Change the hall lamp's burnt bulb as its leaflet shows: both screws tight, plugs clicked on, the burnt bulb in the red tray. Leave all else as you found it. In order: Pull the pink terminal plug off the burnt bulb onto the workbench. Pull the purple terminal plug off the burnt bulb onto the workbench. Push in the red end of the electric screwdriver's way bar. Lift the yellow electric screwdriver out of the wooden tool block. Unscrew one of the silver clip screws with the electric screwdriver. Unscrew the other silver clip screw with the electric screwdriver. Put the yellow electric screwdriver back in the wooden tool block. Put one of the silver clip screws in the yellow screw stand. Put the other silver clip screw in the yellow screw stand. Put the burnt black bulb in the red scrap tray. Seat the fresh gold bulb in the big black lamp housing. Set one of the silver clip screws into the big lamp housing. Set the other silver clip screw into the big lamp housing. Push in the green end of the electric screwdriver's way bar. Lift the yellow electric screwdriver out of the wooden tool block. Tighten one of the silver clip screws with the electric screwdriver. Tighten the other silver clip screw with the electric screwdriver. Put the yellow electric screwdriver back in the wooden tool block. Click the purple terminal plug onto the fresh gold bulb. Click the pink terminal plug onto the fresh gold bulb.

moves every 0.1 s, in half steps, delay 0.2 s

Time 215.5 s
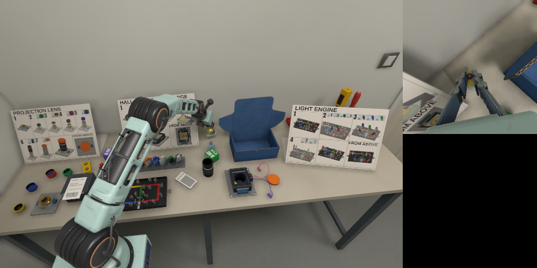C543 R500693479523582552592499461017e457592371

R495474445493526508500
R497486438493532511500
R497494436493536511500
R497494436492536509500
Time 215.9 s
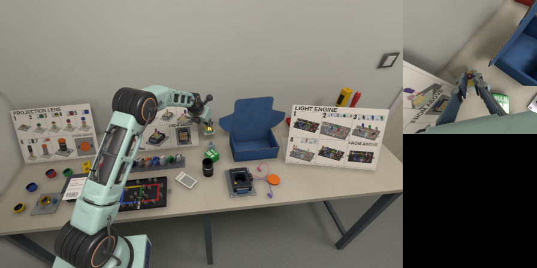C543 R499683468526585546586502448017e451580366

R499494437492536506500
R505496439492536506500
R512498442492536506500e482490497
R521500443492536506500
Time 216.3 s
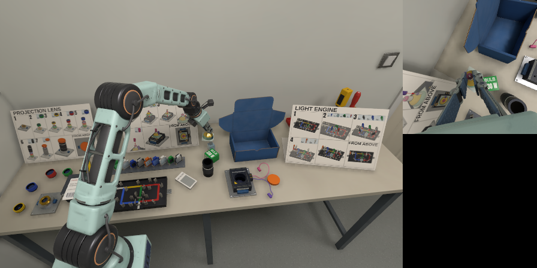C543 R499681454531589535568505427017e442574364

R529500446492536503500
R533500448494538502500
R536500449494538499500
R536500449494536499500
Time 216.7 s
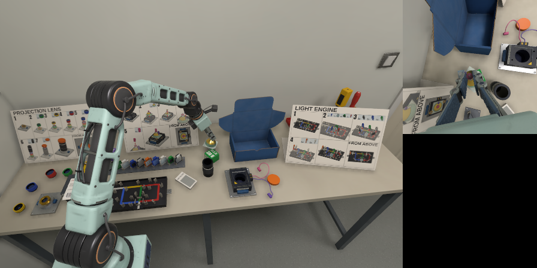C543 R503681442535591521545503411017e439573363

R536500449494536499500
R539502449493538498500
R539502449495538497500
R536500449496536495500
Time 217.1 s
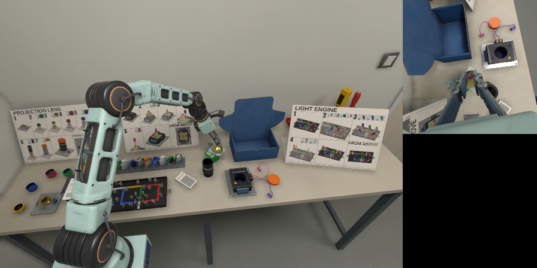C543 R511681431539592507518500402017e437574365

R537500447495536494500
R537500447495536494500
R537502447497536492500
R539502449497536490500
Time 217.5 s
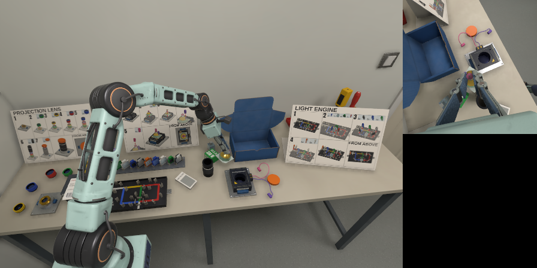C543 R520681419542591493490497401017e437578368

R537502450497536490500
R534504453497536490500
R529512456498534488500
R524522466498530488500
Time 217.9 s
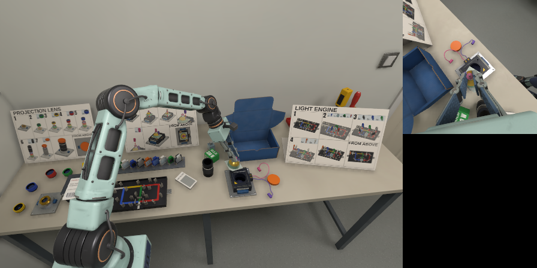C543 R528682408544588480463497407017e438582371

R514530479498522491500
R507534487499516493500
R505528493
R502518499502502499500
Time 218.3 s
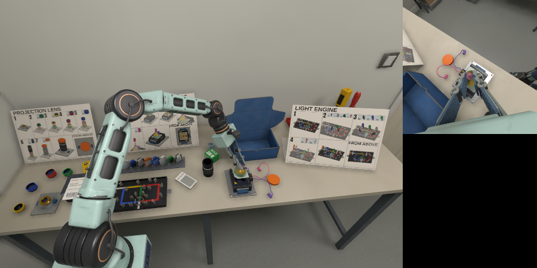C543 R533686401544584469443500418017e439589376

hold
hold
hold
R500500500
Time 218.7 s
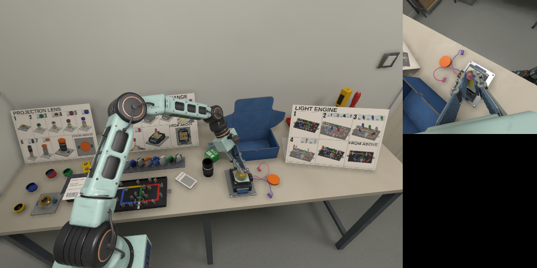C543 R534691400545584468440502420017e440592378

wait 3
R498502504499500498500
R497506510
R497514512
R497520510
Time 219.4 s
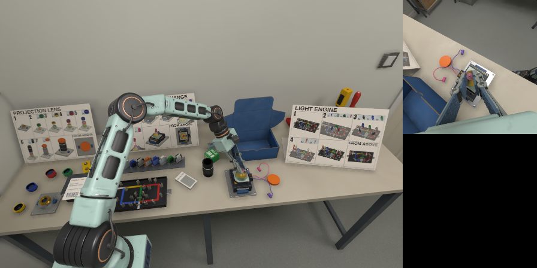C543 R534691401545583468440502420017e439593378

R499518506
R500514503
R500512500
R499510498
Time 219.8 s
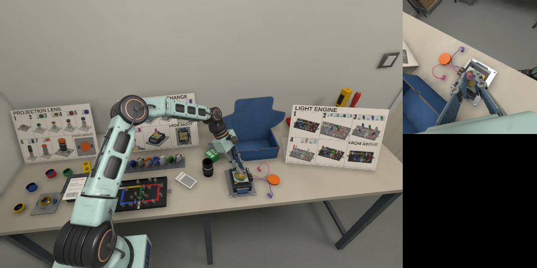C543 R533695403545583468440501420017e440596379

R500508500
hold
R500504500
R500504500500500500500
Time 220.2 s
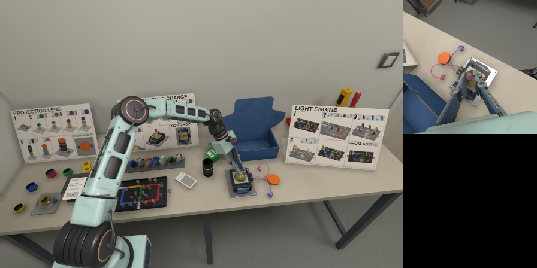C543 R533696403546583467440502420017e440597380

hold
hold
R500506500500500500514
hold
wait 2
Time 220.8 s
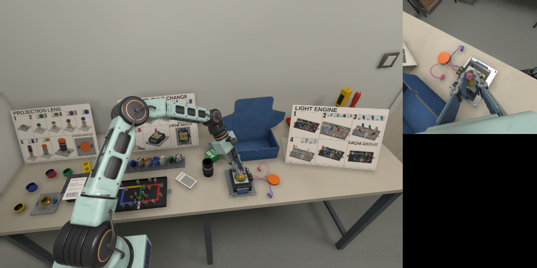C543 R533697403545583467440501420023e440598380

R500498500
hold
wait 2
R498492501
R495482504
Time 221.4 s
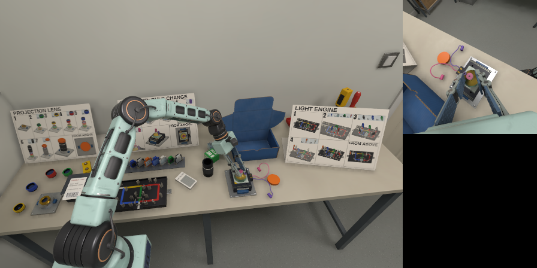C543 R533697403546583467440502420031e440598380

R488464507498498501500
R480448511
R468432515500494503500
R454422519497488505500
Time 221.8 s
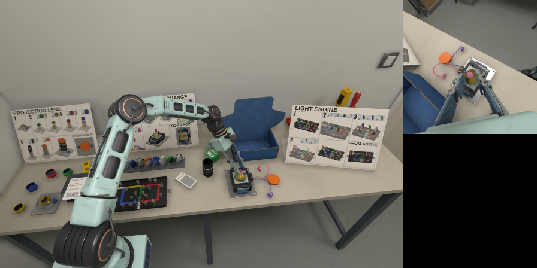C543 R531691404545583467441501419031e438595379

R441424522496482508500
R429430526495476509500
R421434529493472511500
R415440534494468512500
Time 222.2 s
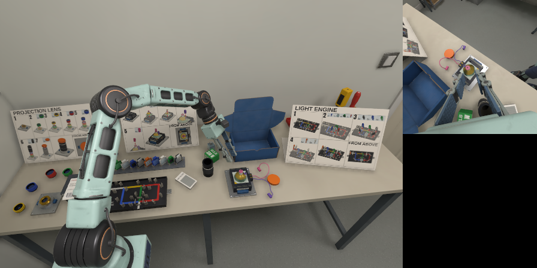C543 R520675408545584471450497414031e431584374

R412448534493468513500
R411452535493468513500
R411458535493466513500
R409462534493464513500
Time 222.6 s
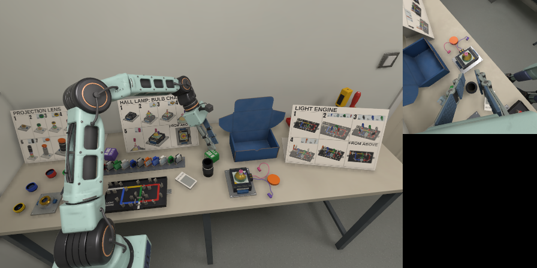C543 R501662414544587478472489404031e422573365

R411468530493466513500
R410472528493466513500
R412476527494466512500
R413480526494466512500
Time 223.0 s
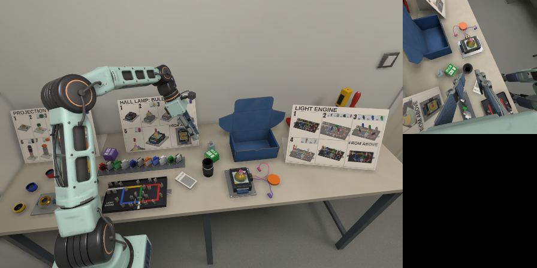C543 R481655421540590484500482402031e417566358

R412484524493466511500
R411488523493464511500
R409490521494464512500
R410494518494464512500
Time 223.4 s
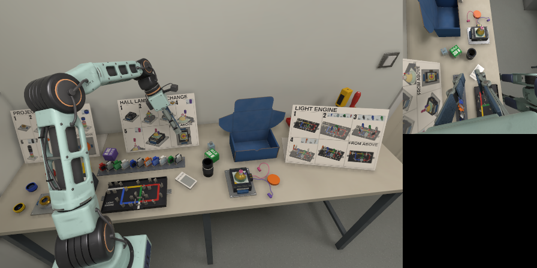C543 R462651427537592490527479406031e413563353

R414500517495466509500
R410504518495464509500
R410506515493464511500
R410510513494464512481
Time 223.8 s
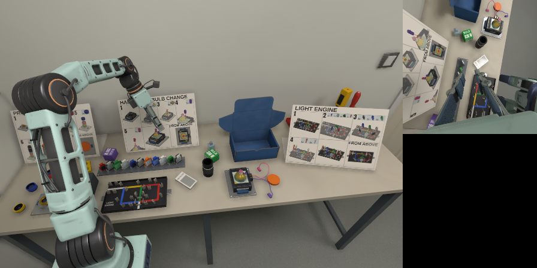C543 R442650430532595495554477419031e410561350

R411516510496466511500
R408518509495464509500
R407522508495464509500
R407526508495464509500
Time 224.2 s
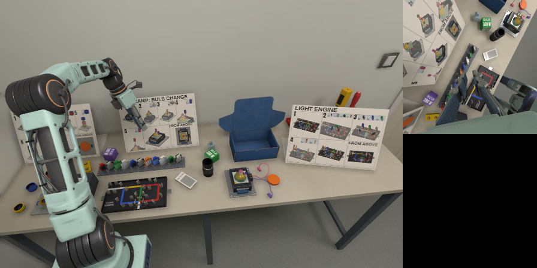C543 R421652433526597498575479438013e407561350

R405530506496464511500
R407532505497464510500
R404536502496464508500
R403540500496464508500
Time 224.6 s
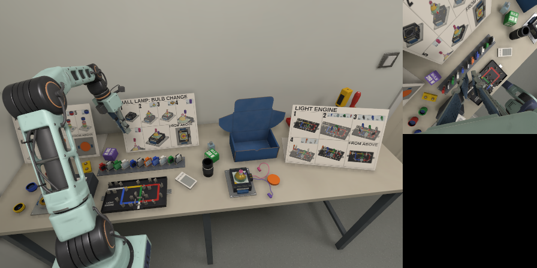C543 R401658434520598500591482462012e403563351

R405546499496464511500
R405548496496464511500
R404550495496466508500
R405552494498466507500
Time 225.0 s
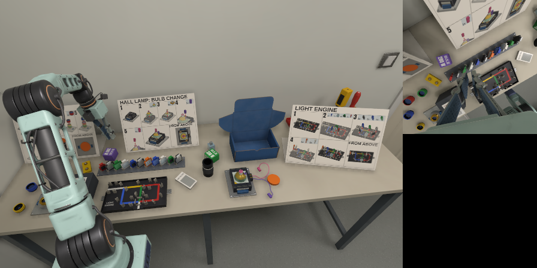C543 R379668434513599502599487489012e398567354

R408556494499466508500
R411558491497468510500
R413562493497470510500
R413568493499472508500
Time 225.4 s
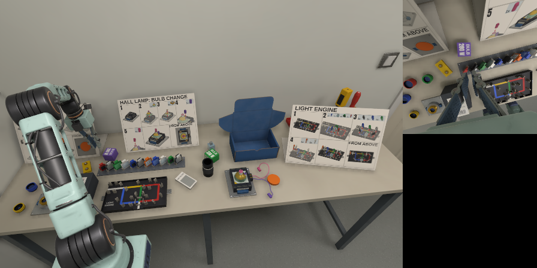C543 R359680432508600502599492515012e391574359

R422570495499476506500
R431572496499478506500
R445568498499482506500
R460556498499488506500
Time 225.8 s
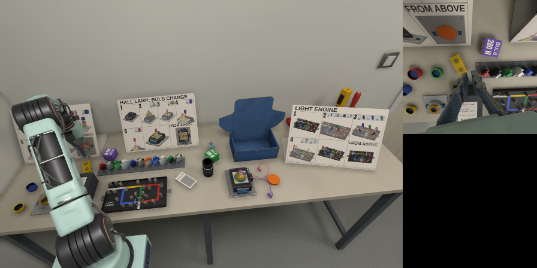C543 R340695430503600501594497535012e384585364

R478538497
R492522499501498502500
R498510501501498502500
hold
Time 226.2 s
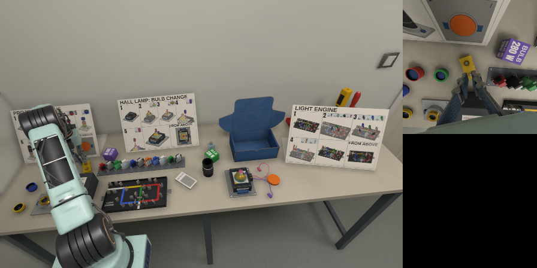C543 R333706430501600500590499543012e379594368

hold
hold
hold
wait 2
R502506493
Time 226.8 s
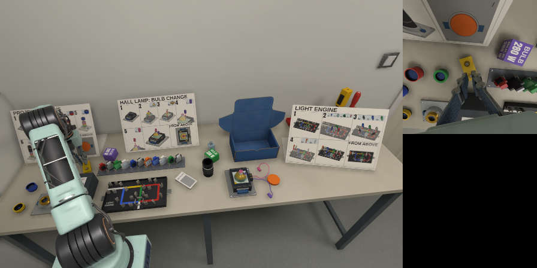C543 R333707430500600501590499543012e379595368

R506514488
R507522487
R507526489
R504524492
R502516496
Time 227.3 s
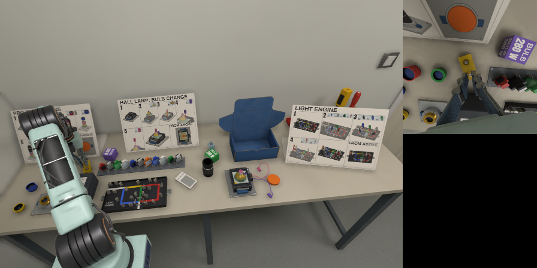C543 R334710428500600501590499543012e379594368

R500510500
hold
R500504500
R500502500
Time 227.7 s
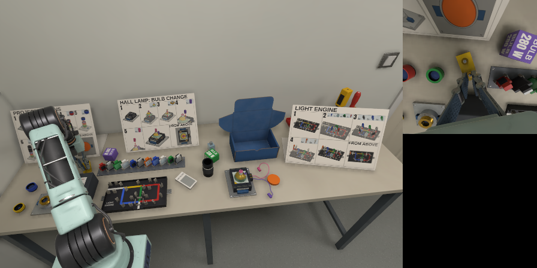C543 R335713427500600501590499543012e379595368

hold
hold
R500500500498500501494
R500500500498500501494
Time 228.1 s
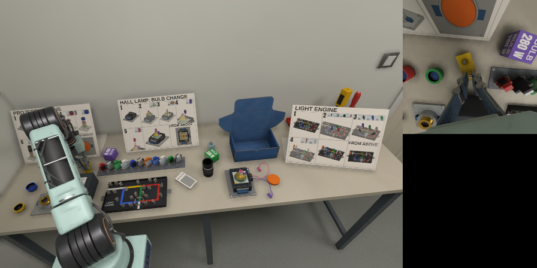C543 R334714427500600501590499543012e379596368

R500500500500500500488
hold
hold
hold
